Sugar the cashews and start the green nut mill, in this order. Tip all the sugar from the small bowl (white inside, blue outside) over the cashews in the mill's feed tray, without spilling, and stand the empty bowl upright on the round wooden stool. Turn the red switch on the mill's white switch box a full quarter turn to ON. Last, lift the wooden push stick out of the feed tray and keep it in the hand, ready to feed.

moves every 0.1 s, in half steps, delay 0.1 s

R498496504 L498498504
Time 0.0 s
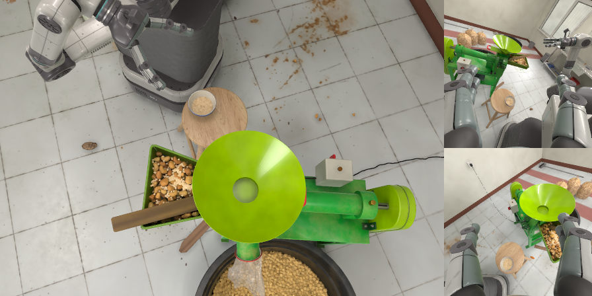C573 R477672354578554468458508410126t500425646i512574647m488574647e382720380 L558663458469530410409461518126t500575645i512426647m488426647e593729548

R496488505e491486509 L496488505e496492507
R493472505499500497500e473460527 L492470507499500497500e489470522
R489452508e461434539 L488450510e480448532
R489444508e462420532 L489442508e475440532
R497446505e469418523 L498446504e475444528
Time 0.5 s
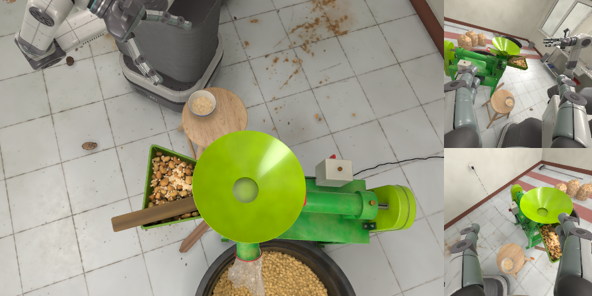C573 R475663355579553468458508410126t500425646i512574647m488574647e375709387 L556654459470530410409463518126t500575645i512426647m488426647e589718553

R505452498e473420518 L508454497e475450523
R510466498e473428518 L510470498e475462523
R510480498499500502500e475442519 L510484498501500503500e477476524
R506494501e484466514 L507498499
hold
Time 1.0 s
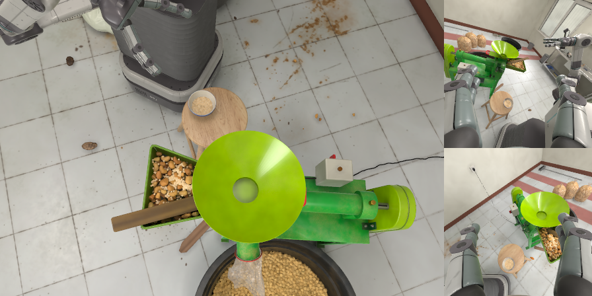C573 R476656354578554468458508410126t500425646i512574647m488574647e369692393 L557647458469530410409462518126t500575645i512426647m488426647e584709559

hold
R499494502
hold
R498498504499500502500 L495494506
R507510504502500505500
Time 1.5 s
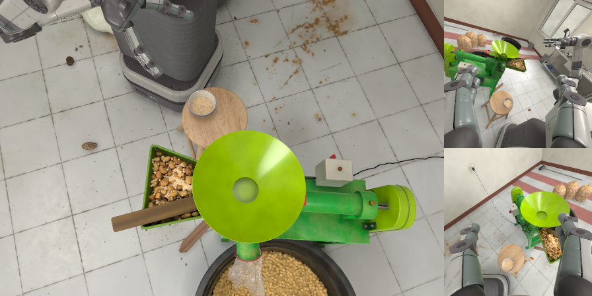C573 R477657354578554468458508410126t500425646i512574647m488574647e369692393 L558647458469530410409461518126t500575645i512426647m488426647e584709559

R521532503503500513500
R531556504502500519500
R540580504503498526500
R545598504503498530500
R545610504505498531500
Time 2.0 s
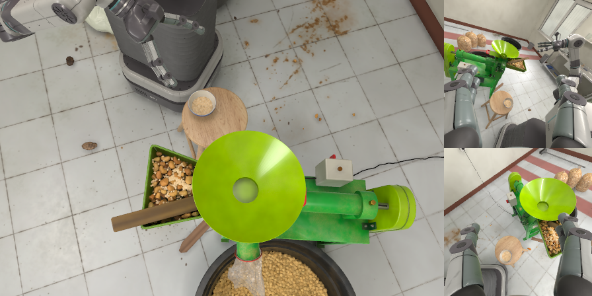C573 R486675354566569471458502410126t500425646i512574647m488574647e371687390 L558647458469530410409461518126t500575645i512426647m488426647e584709559

R539614506506496529500
R532616507505496527500
R526620506504494524500e521488475
R521622508504494520500e520492477
R513622509505494516500e516494481
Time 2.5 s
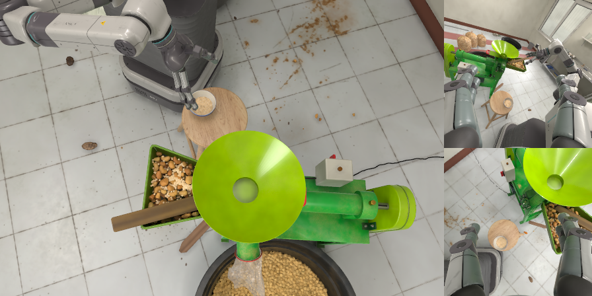C573 R494708355549584477462498408126t500425646i512574647m488574647e375682384 L558648458469531410409461518126t500575645i512426647m488426647e584709559

R507622512506492514500e514492485
R501624516505490512500e513494486
R498624517505490509500e513494486
R495620520504488506500e511496487
R489620523503488504500e511498487
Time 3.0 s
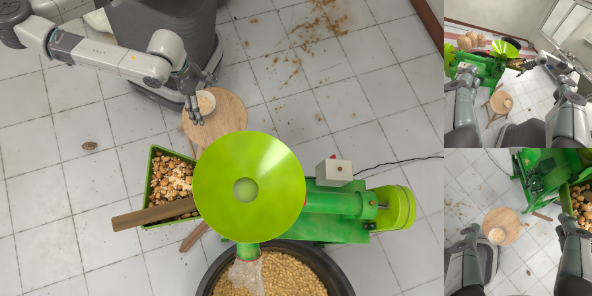C573 R495742358542590486470499405126t500425646i512574647m488574647e377680382 L558647458469530410409461518126t500575645i512426647m488426647e584709559

R484620528503488499500e510498489
R480616532504486497500e510498489
R475618537504484495500e513502486
R473616540502484492500e514506485
R469614545501484489500e516508481
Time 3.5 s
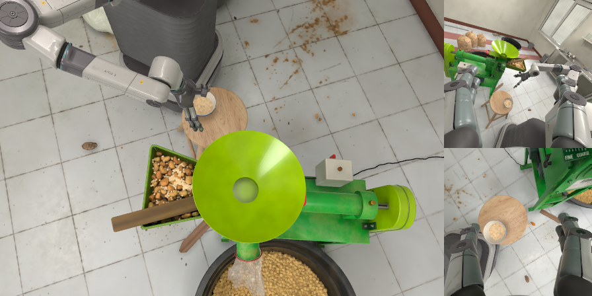C573 R490775367546588494483503401126t500425646i512574647m488574647e379680380 L558647458469530410409461518126t500575645i512426647m488426647e584709559

R466608550501482485500e520512477
R466606557502480483500e527516469
R468592556499482484500
R473568545498486486500
R477550538499488488500e557498452
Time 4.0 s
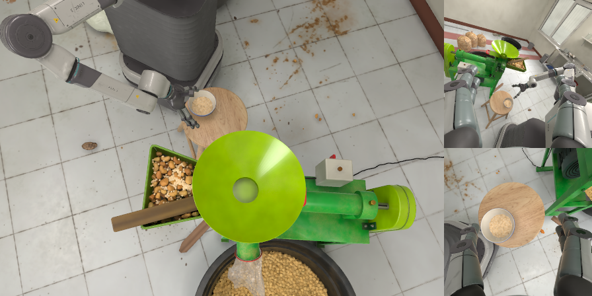C573 R483801381558581503500503400126t500425646i512574647m488574647e386683372 L558647458469531410409461518126t500575645i512426647m488426647e584709559

R479542534499490488500e561502452
R480546541500488487500
R477554547499486484500
R475554550499486484500
R480540541497490487500
